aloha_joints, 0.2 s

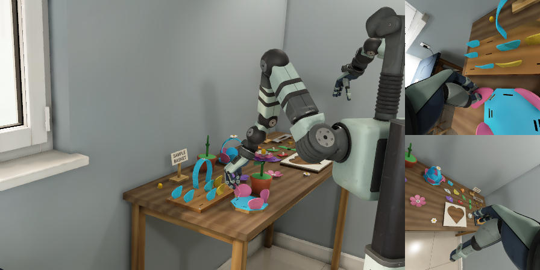R joints 153 25 55 88 68 -24 -30, 535 -172 390, 0 0 -100, 100 0 0, 81, tips 13 -10 103, 18 89 104, 3 90 105, -11 90 102. L joints 144 13 3 129 39 -8 75, 377 342 88, 0 -18 -98, -2 -98 18, 0, tips 13 -33 104, 19 -44 105, 5 -44 105, -9 -36 47. Torso joints 695. Base. Camera -1032 910 653, 93 -29 -24, -28 -96 5
[2.520, 0.231, 0.046, 2.257, 0.684, -0.144, 1.309, 0.00, 0.013, -0.033, 0.104, 0.019, -0.044, 0.105, 0.005, -0.044, 0.105, -0.009, -0.036, 0.047, 2.663, 0.443, 0.963, 1.535, 1.180, -0.414, -0.520, 1.00, 0.013, -0.010, 0.103, 0.018, 0.089, 0.104, 0.003, 0.090, 0.105, -0.011, 0.090, 0.102, 0.695, 0.000, 0.000, 0.000]

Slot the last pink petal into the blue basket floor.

[2.469, 0.234, 0.047, 2.247, 0.676, -0.107, 1.331, 0.00, 0.014, -0.048, 0.099, 0.018, -0.037, 0.102, 0.004, -0.038, 0.102, -0.009, -0.036, 0.046, 2.665, 0.445, 0.964, 1.539, 1.181, -0.414, -0.519, 1.00, 0.013, -0.010, 0.103, 0.018, 0.089, 0.104, 0.003, 0.090, 0.105, -0.011, 0.090, 0.102, 0.695, 0.000, 0.000, 0.000]
